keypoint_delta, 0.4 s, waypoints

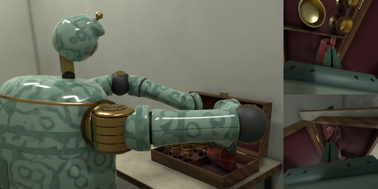R 288 483 1179, 18 84 52, -63 50 -59, 2. L 229 487 1259, 40 86 31, 64 -50 58, 2. Base. Camera 586, -2 21 98, 100 8 0

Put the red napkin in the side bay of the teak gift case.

R482524486497501497503496502 L480524486499501499505497504 B500500500
